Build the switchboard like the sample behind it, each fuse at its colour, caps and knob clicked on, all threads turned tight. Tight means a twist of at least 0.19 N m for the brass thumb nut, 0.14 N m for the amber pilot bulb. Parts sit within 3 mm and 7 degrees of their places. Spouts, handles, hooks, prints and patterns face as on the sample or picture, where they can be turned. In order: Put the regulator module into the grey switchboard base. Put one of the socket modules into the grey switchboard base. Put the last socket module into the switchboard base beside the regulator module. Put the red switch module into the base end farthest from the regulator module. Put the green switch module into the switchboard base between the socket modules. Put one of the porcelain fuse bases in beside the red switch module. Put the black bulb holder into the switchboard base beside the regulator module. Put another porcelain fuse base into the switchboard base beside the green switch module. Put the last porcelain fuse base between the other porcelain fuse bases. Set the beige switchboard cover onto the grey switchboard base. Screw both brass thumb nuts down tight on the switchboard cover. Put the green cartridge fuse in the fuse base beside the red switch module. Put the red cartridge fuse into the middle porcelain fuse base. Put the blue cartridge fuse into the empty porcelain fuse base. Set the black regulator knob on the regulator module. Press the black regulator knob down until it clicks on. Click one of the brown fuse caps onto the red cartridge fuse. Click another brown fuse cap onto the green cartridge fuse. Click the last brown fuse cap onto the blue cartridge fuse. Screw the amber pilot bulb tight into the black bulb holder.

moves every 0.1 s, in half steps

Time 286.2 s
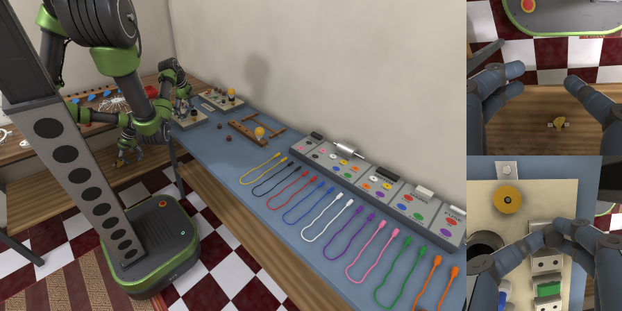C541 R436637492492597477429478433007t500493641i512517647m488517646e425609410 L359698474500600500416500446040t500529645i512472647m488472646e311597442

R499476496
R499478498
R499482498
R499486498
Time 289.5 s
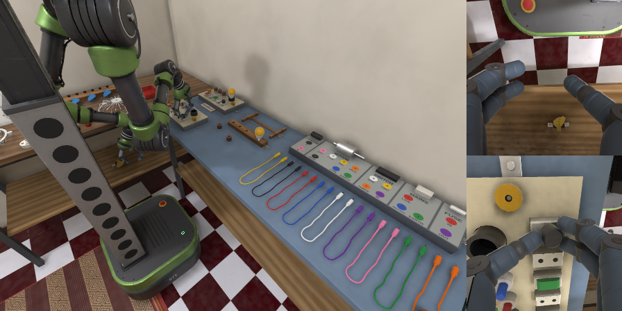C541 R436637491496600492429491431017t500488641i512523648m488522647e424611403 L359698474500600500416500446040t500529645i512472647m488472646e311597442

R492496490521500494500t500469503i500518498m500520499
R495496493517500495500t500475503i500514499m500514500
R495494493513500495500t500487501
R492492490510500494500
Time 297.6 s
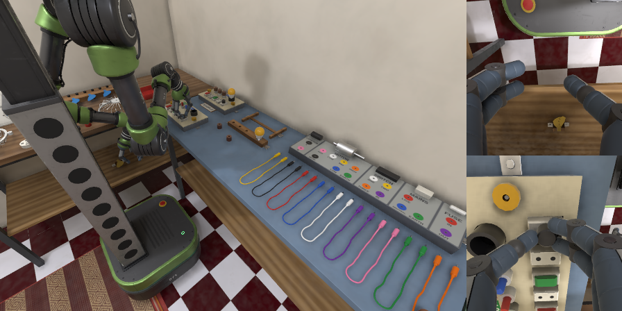C541 R435637491498600498428496430010t500486645i512512646m488515646e424611398 L359698474500600500416500446040t500529645i512472647m488472646e311597442

Rt500514494
hold
Rm500488495
R497498499
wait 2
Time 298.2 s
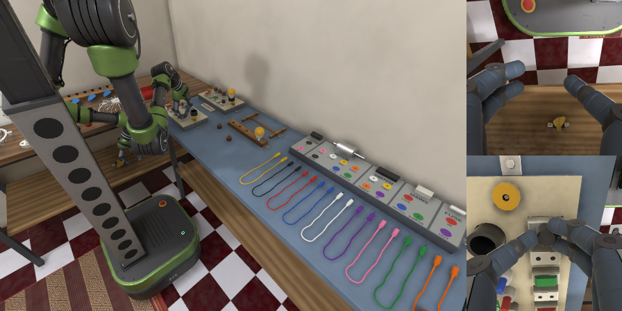C541 R435637491498600497428496430011t500485645i512512646m488514646e424611398 L359698474500600500416500446040t500529645i512472647m488472646e311597442

hold
Rt500507497i500494498m500494498
R499498498t500501500i500499500m500499500
Rt500499500i500501500m500501500
Rt500498500i500503500m500503500
Rt500497499i500504499m500504499
Rt500492500i500510500m500508500
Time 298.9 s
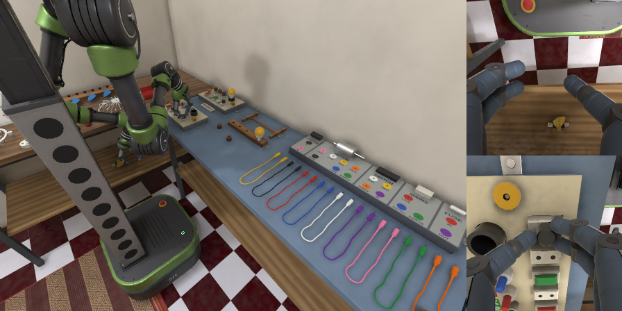C541 R435636491498600498428497430017t500483645i512515647m488517647e424611398 L359698474500600500416500446040t500529645i512472647m488472646e311597442

Rt500485500i500516500m500514500
hold
Rt500492500
hold
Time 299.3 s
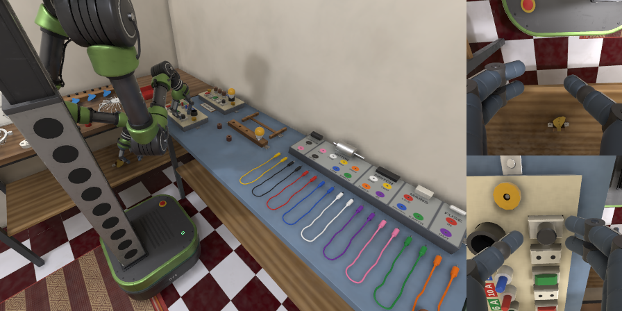C541 R435636491498600498428497430044t500469645i512530647m488530647e424611398 L359698474500600500416500446040t500529645i512472647m488472646e311597442

hold
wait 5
R499492496
R499478496
R506468493
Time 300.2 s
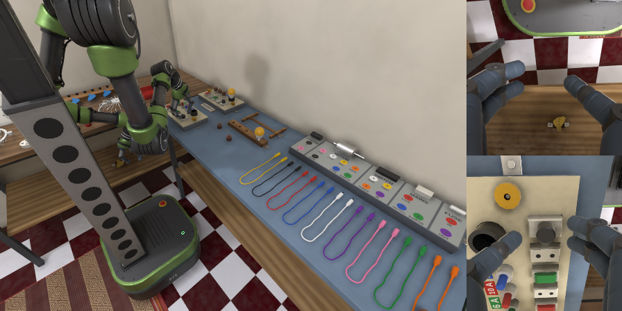C541 R435635491498600498428497430046t500468645i512531647m488531647e424611398 L359698474500600500416500446040t500529645i512472647m488472646e311597442

R518470486500504500500
R545478472500508500500
R577492455499514503500
R607502439499520503500
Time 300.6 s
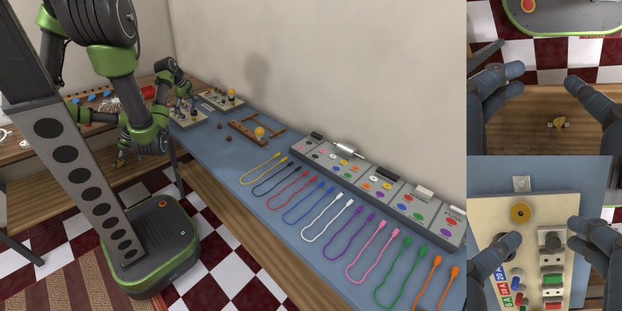C541 R443631487497600498425496434046t500468645i512531647m488531647e425611398 L359698474500600500416500446040t500529645i512472647m488472646e311597442

R626512427499526503500
R635516422498530501500
R638518418498532501500
R640520418498532501500
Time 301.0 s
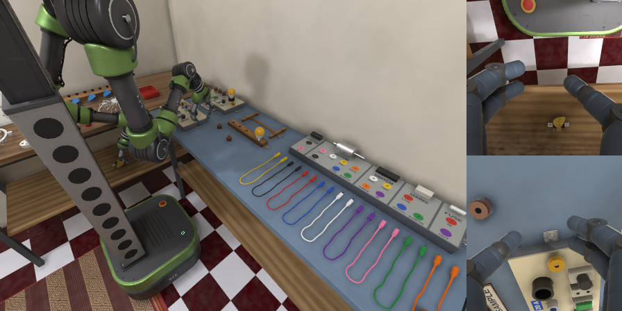C541 R464633475495600498416494446046t500468645i512531647m488531647e426612391 L359698474500600500416500446040t500529645i512472647m488472646e311597442

R640520418498532501500
R638524418498530501500
R633528422498528501500
R613534432498524501500
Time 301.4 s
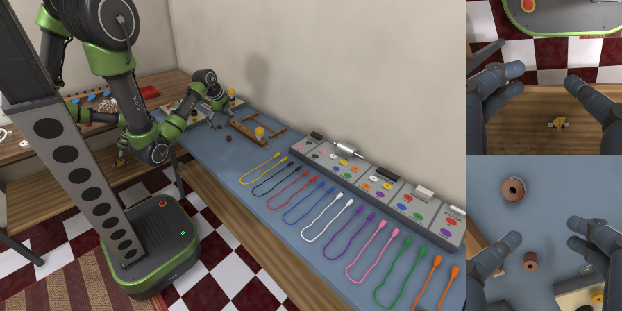C541 R485637463493600498408492460046t500468645i512531647m488531647e427612389 L359698474500600500416500446040t500529645i512472647m488472646e311597442

R584536450498518501500
R552532469
R526522484
R510510492499502498500
